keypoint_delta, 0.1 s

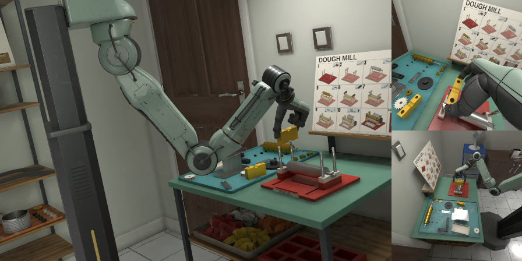R 275 348 1482, -21 93 32, 83 0 56, 53, tips 19 7 149, 20 104 150, 8 54 76, -13 51 67. Base. Camera 1300, -3 20 98, 99 16 0

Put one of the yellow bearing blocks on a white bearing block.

R493502510513500507489501489t501522499i502479499m500500500r500500500
